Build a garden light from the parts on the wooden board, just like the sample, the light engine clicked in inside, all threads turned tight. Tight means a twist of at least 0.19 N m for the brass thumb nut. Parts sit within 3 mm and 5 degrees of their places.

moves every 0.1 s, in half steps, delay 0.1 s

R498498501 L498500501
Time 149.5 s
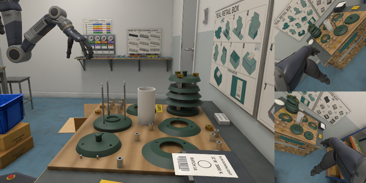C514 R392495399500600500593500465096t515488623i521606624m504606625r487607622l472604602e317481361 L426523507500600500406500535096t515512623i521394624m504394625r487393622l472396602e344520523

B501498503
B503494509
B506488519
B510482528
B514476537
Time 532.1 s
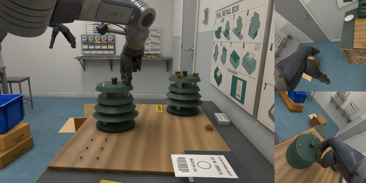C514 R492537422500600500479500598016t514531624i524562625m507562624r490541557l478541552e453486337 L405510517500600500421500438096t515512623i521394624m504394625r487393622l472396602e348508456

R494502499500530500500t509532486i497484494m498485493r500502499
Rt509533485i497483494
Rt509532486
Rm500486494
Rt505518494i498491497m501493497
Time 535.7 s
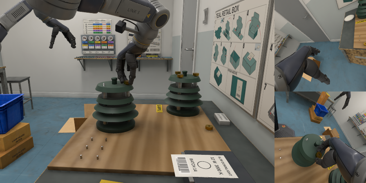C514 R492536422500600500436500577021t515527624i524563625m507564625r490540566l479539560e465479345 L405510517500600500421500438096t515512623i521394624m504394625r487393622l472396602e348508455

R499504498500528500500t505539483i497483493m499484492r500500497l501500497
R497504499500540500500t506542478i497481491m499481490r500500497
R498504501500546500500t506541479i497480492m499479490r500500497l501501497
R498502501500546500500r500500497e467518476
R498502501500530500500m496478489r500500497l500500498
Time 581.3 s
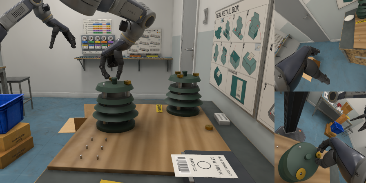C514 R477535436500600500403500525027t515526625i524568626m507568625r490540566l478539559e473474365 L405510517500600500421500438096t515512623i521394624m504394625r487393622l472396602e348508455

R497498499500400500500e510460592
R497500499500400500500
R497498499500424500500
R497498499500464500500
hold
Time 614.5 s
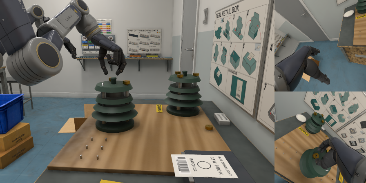C514 R477531437500600500600500504027t515526624i523568625m506568625r490540566l479539559e442515367 L405525518500600500421500438096t515512623i521394624m504394625r487393622l472396602e349522455

Re524522515 L499534498e501536502
Re520520513 L499530498e501532502
R499500498e518516512 L499526498e501526502
Re514512510 L497520499e500520500
L497514499e500514500
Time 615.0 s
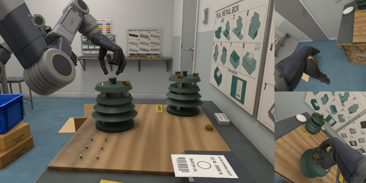C514 R477531437500600500600500504027t515526624i523568625m506568625r490540566l479539559e448522370 L405534517500600500421500438096t515512623i521394624m504394625r487393622l472396602e349532455

Le501508502
L499502498
hold
hold
R497488499
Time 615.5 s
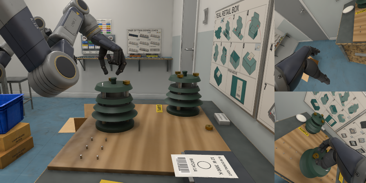C514 R477530437500600500600500504027t515526624i523568625m506568625r490540566l479539559e449523371 L405536518500600500421500438096t515512623i521394624m504394625r487393622l472396602e349534455

R498472501e478510532
R498468501e437528556
R496472498499500498500e422530563
R497482495e445518544
Re476506518
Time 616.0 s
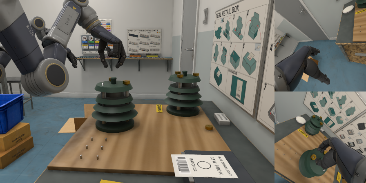C514 R477524438500600500600500504027t515526624i523568625m506568625r490540566l479539559e439527381 L404536518500600500421500438096t515512623i521394624m504394625r487393622l472396602e349534455

hold
R501500497
hold
B497497506
B489491521
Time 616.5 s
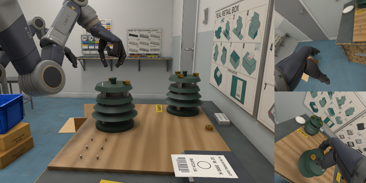C514 R477524437500600500600500504027t515526624i523568625m506568625r490540566l479539559e436528383 L404536518500600500422500438096t515512623i521394624m504394625r487393622l472396602e349534455

B481484537
B478481543
B481483537
B489491521
hold
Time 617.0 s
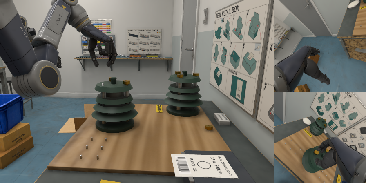C514 R468523438501600500599499517027t515526624i523568625m506568625r490540566l479539559e435528381 L386536508500600500430500428096t515512623i521394624m504394625r487393622l472396602e340534442

R503504512498500501500
hold
hold
hold
hold
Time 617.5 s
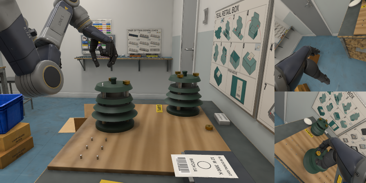C514 R468524440500600500599500517027t515526624i523568625m506568625r490540566l479539559e435528381 L386537510500600500430500428096t515512623i521394624m504394625r487393622l472396602e339534441

hold
R501500502
hold
hold
L498500497
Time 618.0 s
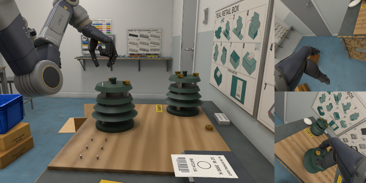C514 R468524440500600500599500517027t515526624i523568625m506568625r490540566l479539559e435528381 L386537510500600500430500428096t515512623i521394624m504394625r487393622l472396602e339534441

Re488506510 L498504497
R499498498e476514521 L499510498e501512502
Re471518529 L499514498e502518503
Re469518533 L499518498e501520502
Re467518536 L499522498e501522502
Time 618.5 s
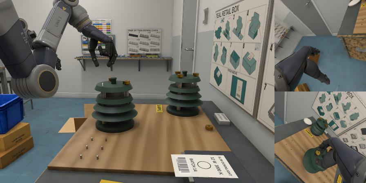C514 R468523440500600500598500517027t515526624i523568625m506568625r490540566l479539559e431530385 L386539510500600500430500428096t515512623i521394624m504394625r487393622l472396602e339536441

Re466518539 L499524498e501526502
Re469516540 L499524498e501528502
Re472514538 L499524498e501526502
Re475512535 L499524498e501526502
Re480510532 L501522497e501524502
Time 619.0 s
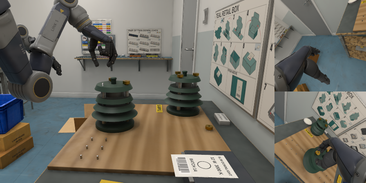C514 R468523440500600500599500517027t515526624i523568625m506568625r490540566l479539559e422535395 L386546510500600500430500428096t515512623i521394624m504394625r487393622l472396602e339543441

Re484508527 L501520497e501522502
Re487506520 L499516498e501518502
R499500498 L499512498e501512502
L499506498e499508503
hold
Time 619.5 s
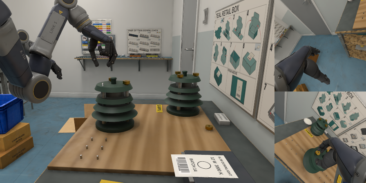C514 R468523440500600500599500517027t515526624i523568625m506568625r490540566l479539559e418537402 L386551510500600500430500428096t515512623i521394624m504394625r487393622l472396602e339549441

hold
R522506490t500498500i500502500m500502500e488498503
R547514484500498500500t500497500i500503500m500503500e491498504
R571518477500496500500
R589522472502496499500
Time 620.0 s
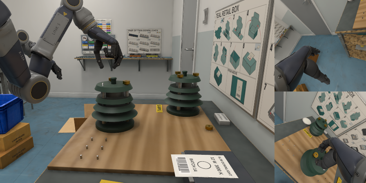C514 R475525438500600500598500518031t515523624i523570625m506570625r490540566l479539559e417537402 L386551510500600500430500428096t515512623i521394624m504394625r487393622l472396602e339549441

R598526471502494499500
R600526470500494500500
R599526468502496499500
R597526469502496499500
R600526470501496497500
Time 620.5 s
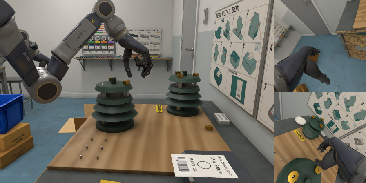C514 R503533430499600500597501523033t515523624i523571625m506571625r490540566l479539559e427536401 L386551510500600500430500428096t515512623i521394624m504394625r487393622l472396602e339549441

R600524470501494497500
R600526470
R598526471502496499500
R598526471502494499500
R600526470
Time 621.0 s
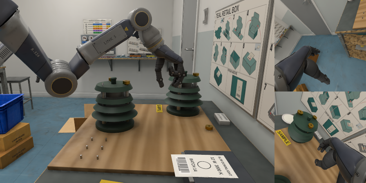C514 R530540423499600500596501528033t515523624i523571625m506571625r490540566l479539559e441531401 L386551510500600500430500428096t515512623i521394624m504394625r487393622l472396602e339549441

R598528471501496497500
R595532473501494497500
R589546472
R580560476501496497500
R556576482
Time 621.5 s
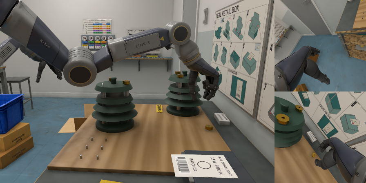C514 R557551416499600500595501532033t515523624i523571625m506571625r490540566l479539559e458521397 L386551510500600500430500428096t515512623i521394624m504394625r487393622l472396602e339549441

R532584491
R512570497
R502548499
R497526499
R497510499
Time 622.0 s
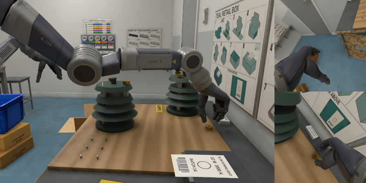C514 R564569414500600500594500533033t515523624i523571625m506571625r490540566l479539559e463519391 L386551510500600500430500428096t515512623i521394624m504394625r487393622l472396602e339549441

hold
hold
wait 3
R496498501
hold
hold
